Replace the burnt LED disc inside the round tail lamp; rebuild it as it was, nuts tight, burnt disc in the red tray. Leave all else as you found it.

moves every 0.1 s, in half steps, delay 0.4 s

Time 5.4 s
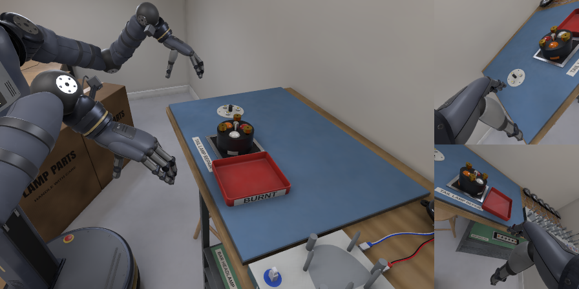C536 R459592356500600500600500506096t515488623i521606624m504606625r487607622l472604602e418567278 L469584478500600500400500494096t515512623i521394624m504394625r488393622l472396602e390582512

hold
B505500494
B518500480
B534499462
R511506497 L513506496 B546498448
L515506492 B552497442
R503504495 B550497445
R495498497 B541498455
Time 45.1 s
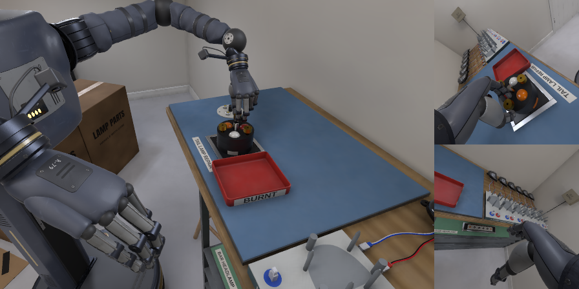C536 R465571304500600500598500482096t515488623i521606624m504606625r487607622l472604602e395554249 L515597429500600501480499598027t515474624i524432625m506432625r490459566l479461560e453536501

L496504498503610499500m501495501e555496407
L499500497501608498500
L500498500501608498500m500499500
L501500503503592499500m500501500e523492438
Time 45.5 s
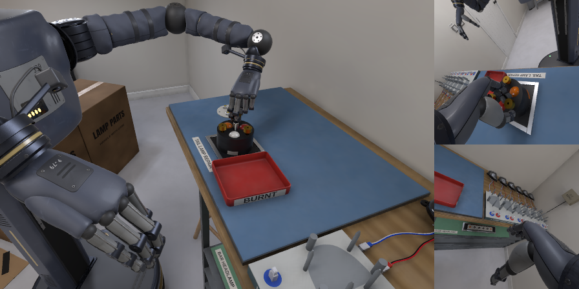C536 R465571304500600500598500482096t515488623i521606624m504606625r487607622l472604602e395553249 L516597429500600499553500585026t515474624i524432625m506436624r490459566l479461560e465539487

L501500503504570497500m500501500
L502500501504540497500
L500500500503516499500
hold
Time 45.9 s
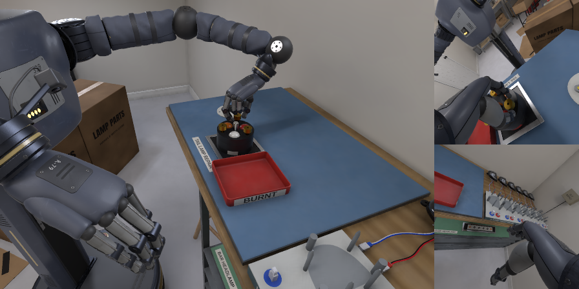C536 R465571304500600500598500482096t515488623i521606624m504606625r487607622l472604602e395553249 L515597428500600498598500521028t515474624i524432625m506431625r490459566l479461560e475539470

hold
L502500501500498500500t500499500i500503500m500503500
Lt500496500i500505500m500505500
L500500500500498500500i500505500m500505500
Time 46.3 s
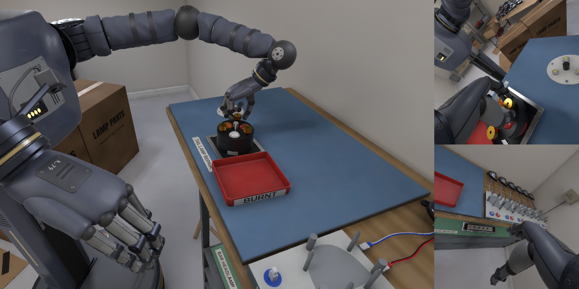C536 R465571304500600500598500482096t515488623i521606624m504606625r487607622l472604602e395553249 L515597428500600500599500487027t515474624i524432625m506432625r490459566l479461560e477538464

Lt500496500i500505500m500505500
L499500502500498500500t500497501i500501500m500500499
L500500500500494500500t500497499i499502499m500502499
L500500500500482500500t501491497i499505498m500505498r500500498l500500498
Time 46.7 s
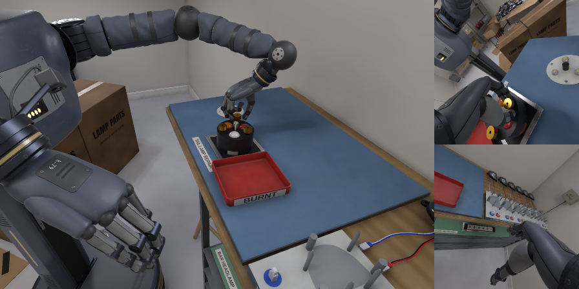C536 R465571304500600500598500482096t515488623i521606624m504606625r487607622l472604602e395553249 L515597428500600500599500487024t515473624i524434625m506435625r490459566l479461560e477538464

L500500500500464500500t501485495i499509497m499509497r500500497l501500497
L500500500500434500500t501487496i499507498m499508497r500500497e485502537
L499500502500406500500t501490498i499505499m500506498r500500497l501499497
L499498502500392500500r500500497
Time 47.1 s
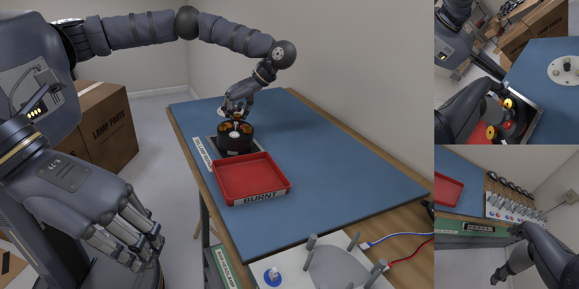C536 R465571304500600500598500482096t515488623i521606624m504606625r487607622l472604602e395553249 L515597428500600500599500490020t515471625i524436626m506436625r490459566l479461560e477538464

L499498502498390499500t502489497i499506499r500500497l500500498e456500590
L499500502498390499500t502487496i499506498m499507497r500500497l500500498
L500500500500390500500t502486496i498507498m499508497l500500498e436488588
L500500500500388500500t502485495i498507497r500499497l500499498
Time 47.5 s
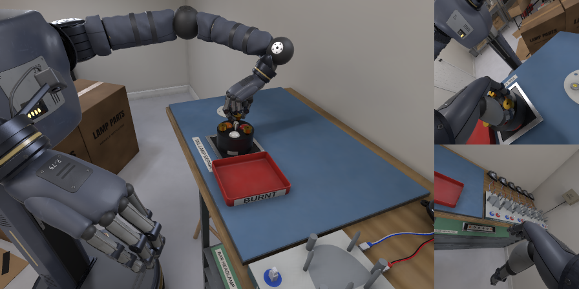C536 R465571304500600500598500482096t515488623i521606624m504606625r487607622l472604602e395553249 L515597428500600500594500535017t515470624i524438625m506437625r490459563l479461556e474539472

L500500500500390500500l500499498
L500498500498402499500e443478554
L500498500498412499500t502487496i499507498m500507497r499499499l500499499
L500500500500418500500r499499499e466464523
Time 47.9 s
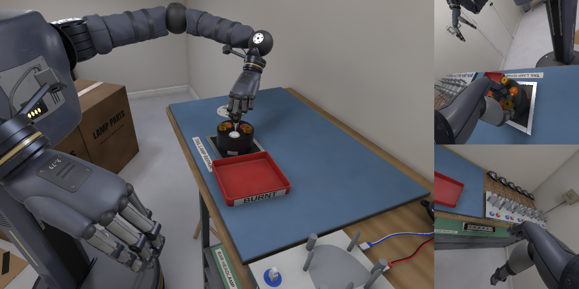C536 R465571304500600500598500482096t515488623i521606624m504606625r487607622l472604602e395553249 L515597428500600501539499592017t515469624i524438625m506438625r490460559l479460553e463538491

L499500497500426500500t502490497i499505499m500506498
L499500497500432500500m500505498r500499499e485478508
L498500499499434502500t502488497m500506498e493498505
L498500499499432502500t502486496i499506498m500507497e500518504
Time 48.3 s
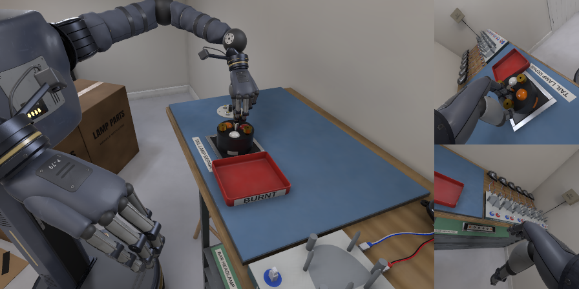C536 R465571304500600500598500482096t515488623i521606624m504606625r487607622l472604602e395553249 L515597429500600501467499594017t515469624i524438625m506437625r490459557l478459551e451534502

L500500500502426501500t503485495i499507498m500508497e513532496
L501500498502420501500
L501500498500410500500
L501500498500400500500
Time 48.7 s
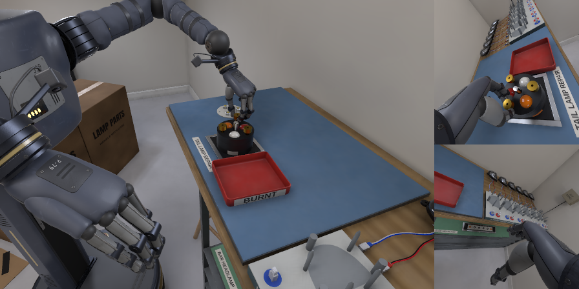C536 R465571304500600500598500482096t515488623i521606624m504606625r487607622l472604602e395553249 L515597428500600500424500565017t515470624i523438625m506437625r490457556l478458551e447530504

L501500498502392501500
L501500498502388501500
L501500498502388501500e567490411
L501500498503388504500
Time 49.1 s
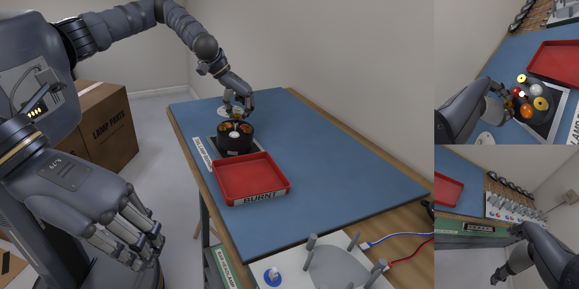C536 R465571304500600500598500482096t515488623i521606624m504606625r487607622l472604602e395553249 L515597428500600499401500513017t515470624i524438625m506437625r490457556l478458551e452533502

L501500498503388504500e552494410
L501500498501388503500e539476412
L501500498501388503500e529464414
L499500497501390503500e522472423
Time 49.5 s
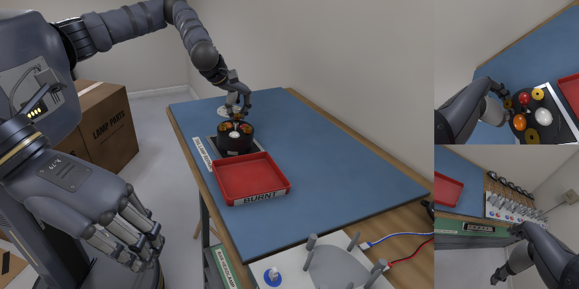C536 R465571304500600500598500482096t515488623i521606624m504606625r487607622l472604602e395553249 L515597428501600499422500438017t515470624i524439625m506438625r490457556l478458551e465531486

L499500497501408503500e514478439
L501500498501434503500
L501498498499464502500
L498496499
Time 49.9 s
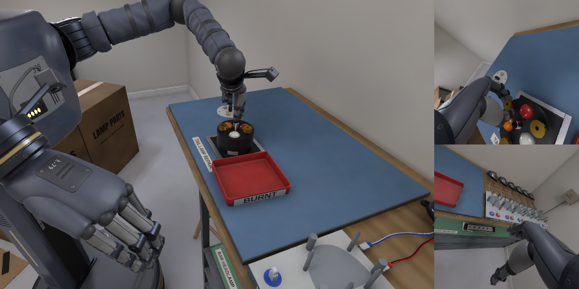C536 R465571304500600500598500482096t515488623i521606624m504606625r487607622l472604602e395553249 L515597428501600499492499400017t515470624i524439625m506438625r490457556l478458551e473527469

hold
hold
Lt501490498i499504499m499505498
hold
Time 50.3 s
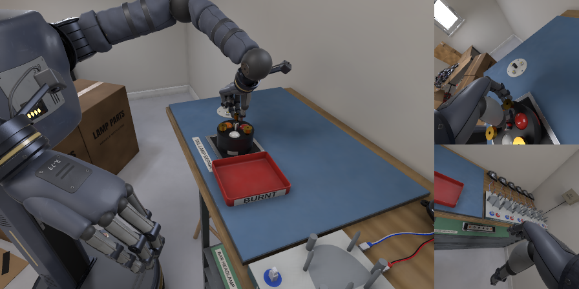C536 R465571304500600500598500482096t515488623i521606624m504606625r487607622l472604602e395553249 L515597428501600500541500409017t515469624i524438625m506437625r490457556l478458551e475525460

hold
Lt501490497m500505498
L500494500e500492496
L500486500e497486496
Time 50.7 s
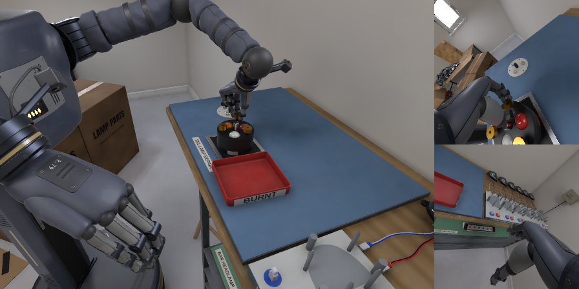C536 R465571304500600500598500482096t515488623i521606624m504606625r487607622l472604602e395553249 L515596428501600500541500409017t516470624i524438625m506438625r490457556l478458551e475525461

L501476503500514500500
L501472512500544500500
L504474522500574500500
L505484530500594500500t500489497i499505498e469472560
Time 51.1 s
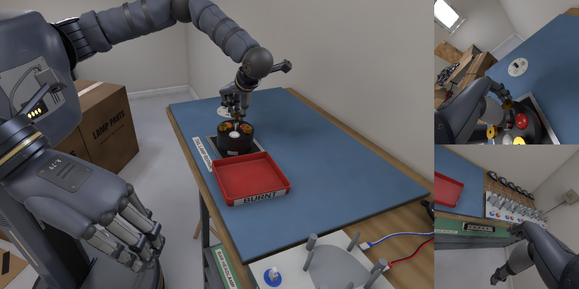C536 R465571304500600500598500482096t515488623i521606624m504606625r487607622l472604602e395553249 L515596428500600500541500409017t516470624i523438626m506437625r490457556l478458551e475524460

L504494531500604500500t500487497i499506498m500506498e460478576
L505500530500608500500t500486496i499507498e452488588
L505502530500610500500t501485495m500507497e445514602
L507500531500610500500m500508497e435534613
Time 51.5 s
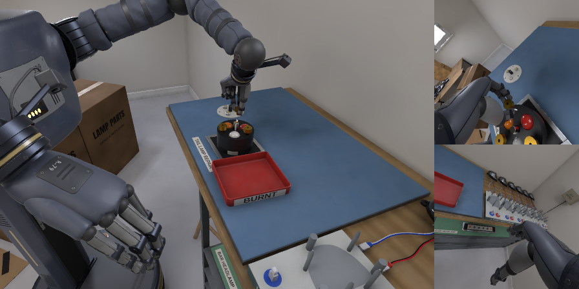C536 R465571304500600500598500482096t515488623i521606624m504606625r487607622l472604602e395553249 L516591430500600500512500401017t516470624i523438626m506437625r490457556l478458551e472519465

L507500531500608500500e426548612
L506502532500608500500e419560604
L505506530498602499500e418558588
L506508528499592497500e432544561
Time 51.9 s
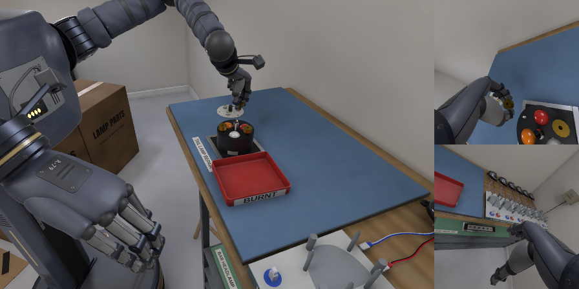C536 R465571304500600500598500482096t515488623i521606624m504606625r487607622l472604602e395553249 L517590437499600500438499422017t515469624i523438625m506437625r490457556l478458551e462518484

L508512524498584499500e450530539
L506520523500578500500
L507526522498572499500
L505532521498568499500
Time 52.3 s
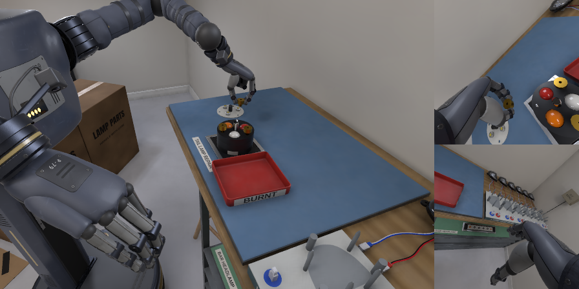C536 R465571304500600500598500482096t515488623i521606624m504606625r487607622l472604602e395553249 L518591443499600500401499489017t515469624i524438625m506437625r490457556l478458551e446529505

L505546521500564500500
L504572518501558498500
L503578511499544497500
L502560505
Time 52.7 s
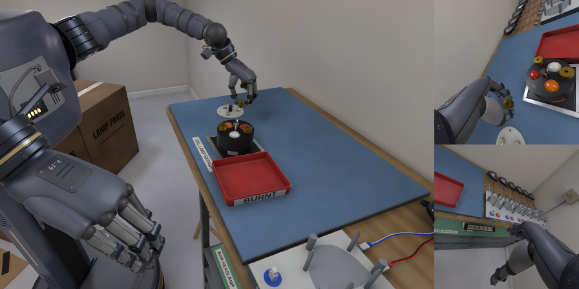C536 R465571304500600500598500482096t515488623i521606624m504606625r487607622l472604602e395553249 L519595448499600500411499546017t515469624i524438625m506437625r490457556l478458551e438535511

L499536502500506500500
L498518499t500489497m500507497
L498506499t500491498i500505499m500506498
hold
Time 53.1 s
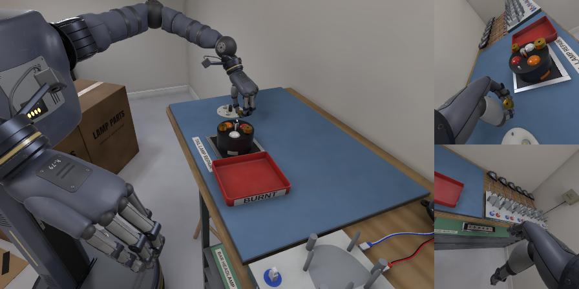C536 R465571304500600500598500482096t515488623i521606624m504606625r487607622l472604602e395553249 L520609451500600500437500578017t515469624i524438625m506437625r490457556l478458551e441540510

L500500500
Li499504498
hold
Lt500495499i499502500m500503499
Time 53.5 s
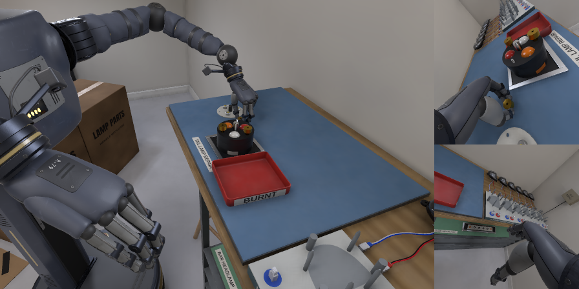C536 R465571304500600500598500482096t515488623i521606624m504606625r487607622l472604602e395553249 L520614452500600500439500579017t515470624i524438625m506437625r490457556l478458551e442541510

Lt501500500i500500501m500501500
Lt500501500i500499500m500498500
L500500500500498500500t500502500i500497500m500497500
Lt500503500i500496500m500496500
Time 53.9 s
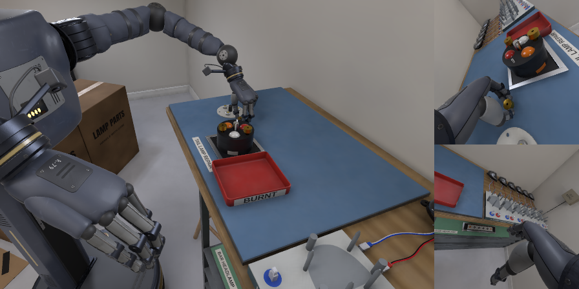C536 R465571304500600500598500482096t515488623i521606624m504606625r487607622l472604602e395553249 L520614452500600500439500579017t515470624i524438625m506437626r490457556l478458551e442541510

Lt500505500i500494500m500495500r500501502l500501501
Lt500503500r500503503l500501503
Lt500501500r500502506l500501503
L500494500r500501504l501501506
